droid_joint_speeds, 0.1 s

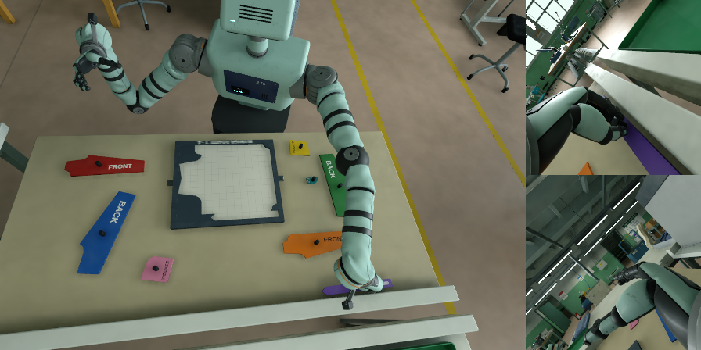R joints 29 39 66 137 -118 99 -121, 373 -350 1166, 39 91 10, 92 -40 3, 81, tips 13 -10 103, 18 89 104, 3 89 105. L joints 100 49 -99 29 -136 106 -114, 673 478 884, 0 0 -100, 13 -99 0, 6, tips 13 -29 105, 21 -48 106, 5 -47 106. Torso joints 155. Base. Camera 833 121 1692, -48 -1 -88, -22 97 11

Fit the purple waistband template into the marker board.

[0.00, 0.00, 0.00, 0.00, 0.00, 0.00, 0.00, 0.00, 0.000, 0.000, 0.000, 0.000, 0.000, 0.000, 0.000, 0.000, 0.000, 0.41, 0.48, -0.19, 1.25, -0.14, 0.47, 0.45, 1.00, 0.000, 0.000, 0.000, 0.000, 0.000, 0.000, 0.000, 0.000, 0.000, 0.000, 0.000, 0.000, 0.00]
